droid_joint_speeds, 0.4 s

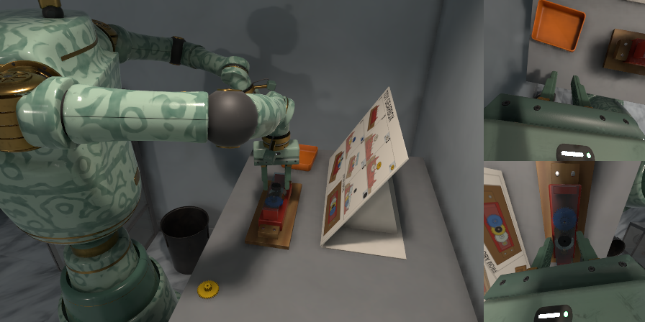R joints 93 9 -109 76 114 -83 11, 504 -19 95, 0 0 -100, -99 15 0, 45. L joints 72 52 -79 111 -152 92 8, 509 240 130, 33 0 -94, -41 -90 -14, 28. Torso joints 320. Base. Camera 350 -767 623, 8 86 -51, 99 -12 -6

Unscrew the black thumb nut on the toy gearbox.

[0.14, -0.06, -0.24, -0.01, 0.15, 0.20, 1.99, 0.59, 0.00, 0.00, 0.00, 0.00, 0.00, 0.00, 0.00, 0.75, 0.001, 0.000, 0.000, 0.000]
